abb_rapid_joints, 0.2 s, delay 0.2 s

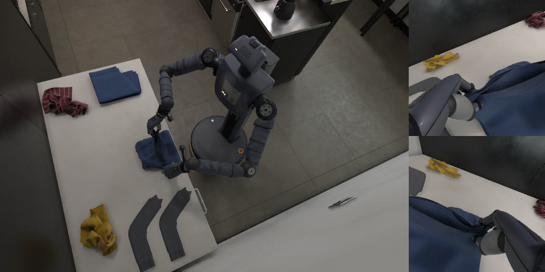R joints 42 39 -49 115 28 -81 79, 555 -135 892, 11 33 -94, 95 -31 0, 0, tips 17 50 120, 25 60 126, 5 57 126, -13 52 122, -27 53 109. L joints 56 32 -56 87 59 -61 33, 624 78 892, -11 -33 -94, -95 31 0, 0, tips 17 -44 122, 22 -59 126, 5 -57 125, -12 -51 122, -27 -53 109. Torso joints 667. Base. Camera 852 426 2252, -35 -25 -90, -75 65 11
T_ROB_R: MoveAbsJ [41.9,39.1,-48.7,115.3,28.0,-81.3,79.3], vmax, fine, tool0;
T_ROB_R: g_MoveTo 0.0;
T_ROB_R: Set_thumb [16.6,49.7,120.4];
T_ROB_R: Set_index [24.5,60.1,126.1];
T_ROB_R: Set_middle [4.8,56.9,125.6];
T_ROB_R: Set_ring [-12.8,51.8,122.0];
T_ROB_R: Set_little [-27.4,52.9,109.0];
T_ROB_L: MoveAbsJ [56.3,31.7,-55.7,87.2,59.5,-60.5,32.7], vmax, fine, tool0;
T_ROB_L: g_MoveTo 0.0;
T_ROB_L: Set_thumb [17.2,-44.3,122.0];
T_ROB_L: Set_index [21.7,-58.6,126.4];
T_ROB_L: Set_middle [4.8,-57.4,125.2];
T_ROB_L: Set_ring [-12.1,-51.3,122.3];
T_ROB_L: Set_little [-27.0,-52.9,109.3];
Set_torso [667.0];
Set_base [0.0,0.0,0.0];

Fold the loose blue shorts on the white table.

T_ROB_R: MoveAbsJ [41.9,37.9,-48.4,109.6,32.2,-79.5,76.8], vmax, fine, tool0;
T_ROB_R: Set_thumb [20.5,79.1,101.4];
T_ROB_R: Set_index [19.9,35.1,114.6];
T_ROB_R: Set_middle [4.4,45.0,119.6];
T_ROB_R: Set_little [-27.3,52.9,109.0];
T_ROB_L: MoveAbsJ [57.5,28.2,-56.8,79.7,62.1,-62.3,29.2], vmax, fine, tool0;
T_ROB_L: Set_thumb [21.1,-79.5,99.8];
T_ROB_L: Set_index [19.6,-30.9,113.3];
T_ROB_L: Set_middle [4.7,-45.7,119.9];
T_ROB_L: Set_ring [-12.1,-50.7,122.1];
Set_base [0.1,0.0,0.0];
